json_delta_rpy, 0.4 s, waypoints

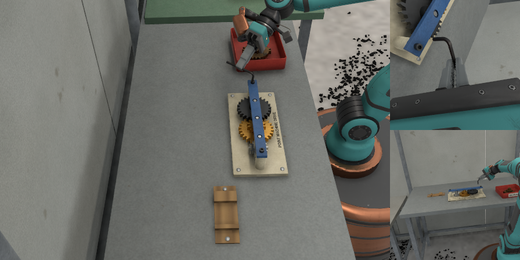R 496 164 145, 46 70 -55, 15 55 82, 5. Camera 469 1198 971, 11 -67 -73, -99 -13 -4

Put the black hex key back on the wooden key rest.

{"arm": {"position": {"x": -2.2, "y": 92.4, "z": -4.9}, "rotation": {"roll": -22.8, "pitch": -13.8, "yaw": 16.1}, "grip": 0.00}}
